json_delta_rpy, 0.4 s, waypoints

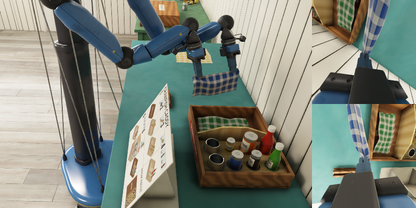R 501 191 206, 32 -1 -95, 72 -64 25, 2. L 621 328 207, 39 -12 -91, -69 62 -37, 2. Base. Camera 912 -878 799, -42 71 -57, 84 53 4

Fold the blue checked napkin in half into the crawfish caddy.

{"right": {"position": {"x": -1.2, "y": 0.4, "z": 0.4}, "rotation": {"roll": -0.1, "pitch": 0.0, "yaw": -0.1}, "grip": 0.06}, "left": {"position": {"x": -0.9, "y": 1.0, "z": 0.5}, "rotation": {"roll": 0.0, "pitch": -0.2, "yaw": 0.0}, "grip": 0.05}, "base": {"forward": 7.6, "left": -10.8, "turn_left": -4.1}}
